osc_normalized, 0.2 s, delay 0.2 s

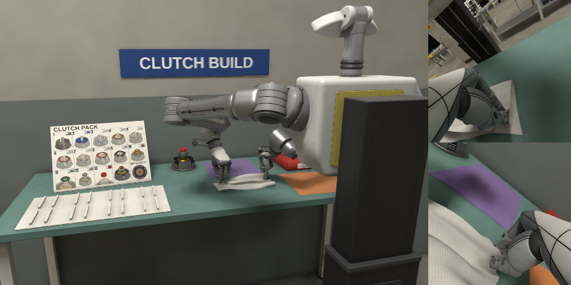R 541 61 26, 0 -1 -100, 100 0 0, 0, tips 17 40 135, 25 53 135, 7 54 136, -11 46 60. L 540 280 27, 0 0 -100, 94 34 1, 0, tips 17 -43 135, 18 -55 135, 7 -49 68, -11 -46 60. Base. Camera -825 635 564, 94 -23 -25, -24 -97 0

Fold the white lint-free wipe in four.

[-0.032, 0.003, 0.042, 0.000, 0.000, 0.000, 1.00, 0.000, 0.000, 0.000, 0.000, 0.000, 0.000, 0.000, 0.000, 0.000, 0.000, 0.000, 0.000, -0.045, 0.002, 0.050, 0.000, 0.000, 0.000, 1.00, 0.000, 0.000, 0.000, 0.000, 0.000, 0.000, 0.000, 0.000, 0.000, 0.000, 0.000, 0.000, 0.000, 0.000, 0.000]
